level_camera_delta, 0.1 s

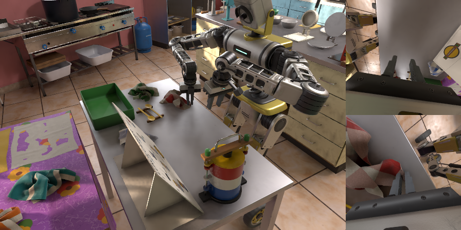R 69 744 1236, 0 100 0, 100 0 10, 10. L 148 552 894, -12 97 23, -89 -1 -45, 35. Base. Camera 757, -2 56 83, 100 4 0

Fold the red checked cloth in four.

R501502501500500499498 L500500500 B500500500
